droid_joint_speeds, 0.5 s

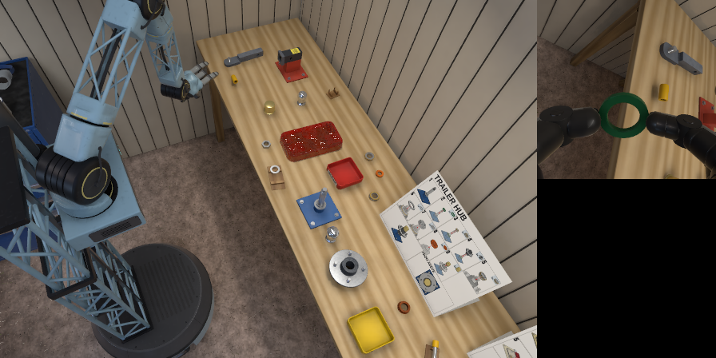R joints -38 50 7 121 -7 -39 31, 560 529 1010, 45 60 -66, 79 7 60, 41, tips 0 -36 158, 30 95 176, 0 28 160, -30 95 176. Torso joints 716. Base. Camera 250 -709 2212, 26 46 -85, 89 -45 3

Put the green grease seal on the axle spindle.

[0.03, -0.12, -0.25, 0.11, 0.13, -0.08, -0.14, 0.83, 0.000, 0.000, 0.000, 0.000, 0.000, 0.000, 0.000, 0.000, 0.000, 0.000, 0.000, 0.000, 0.000, 0.000, 0.000, 0.000]
